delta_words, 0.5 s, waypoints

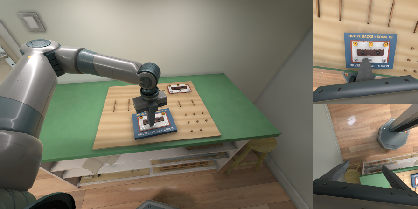R 543 224 99, 0 100 0, -98 0 22, 128. L -28 480 361, 0 100 0, 92 0 39, 0. Base. Head 12 44. Camera 542, 0 70 71, 100 0 0

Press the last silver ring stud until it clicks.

R left 1 up 1 near 1 tipaway 0 L left 42 down 17 near 10 tipaway 0 B500500500
